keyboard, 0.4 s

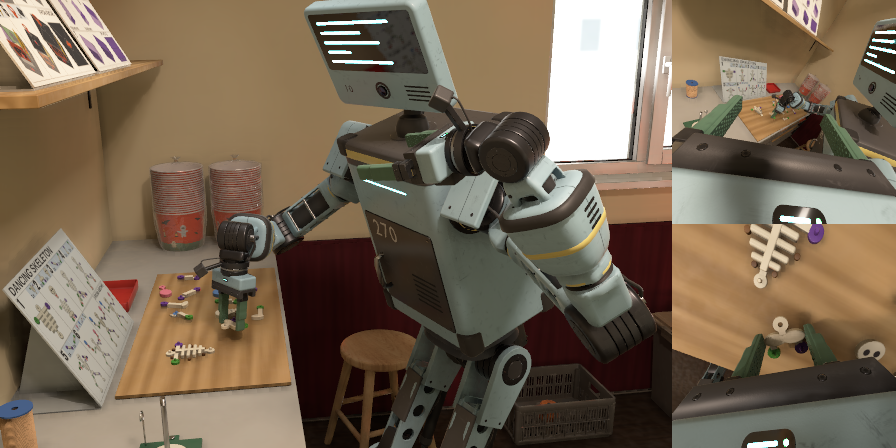R -259 651 1489, -9 99 -9, -71 0 70, 54. L 79 173 1001, -70 16 70, 65 -27 71, 110. Base. Camera 1528, 0 27 96, 100 2 0

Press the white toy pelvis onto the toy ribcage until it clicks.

R> a5 f5 s25 e17 l1 x10
